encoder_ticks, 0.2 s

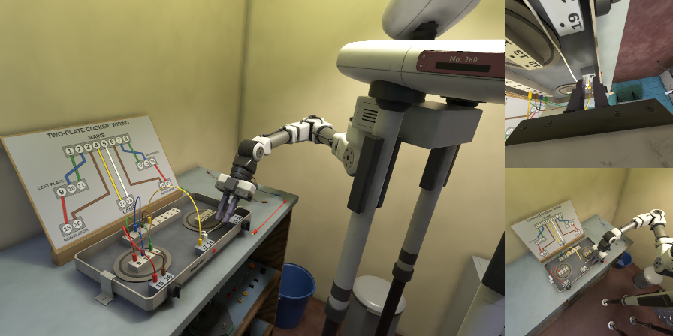R joints 25 90 -96 135 92 -47 -12, 424 350 97, -29 55 -78, -87 -49 -2, 16. Torso joints 674. Base. Camera -227 710 539, 77 -53 -35, -54 -84 9
2335,3073,954,3589,3096,1510,1906,16,674,0,0,2048

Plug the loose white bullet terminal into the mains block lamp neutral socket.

2317,3163,990,3577,3154,1400,1915,21,674,0,0,2048
